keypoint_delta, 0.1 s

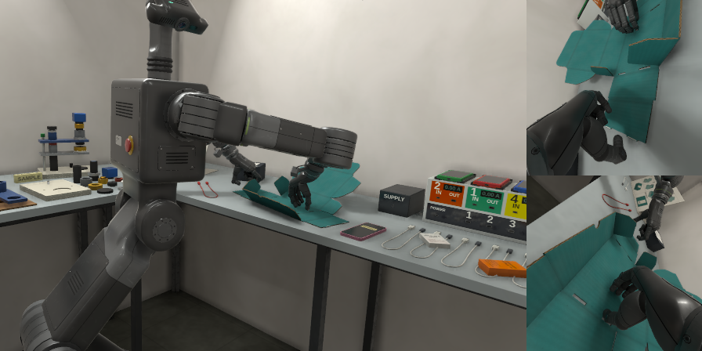R 155 375 1404, 21 97 14, -63 2 78, 36, tips 15 21 124, 21 72 125, 4 73 125, -12 73 122, -28 75 109. L -50 373 1647, 7 98 19, -98 3 18, 29, tips 16 -16 107, 16 -77 107, 6 -44 74, -10 -40 66, -22 -39 60. Base. Camera 395, 1 19 98, 100 -5 0

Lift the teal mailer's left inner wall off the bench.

R500511498499498497505501490t500500500i501498500m500500500r500500500l500501500 L493513503515500503507497506t500500500i500500500r500500500l501500500 B500500500
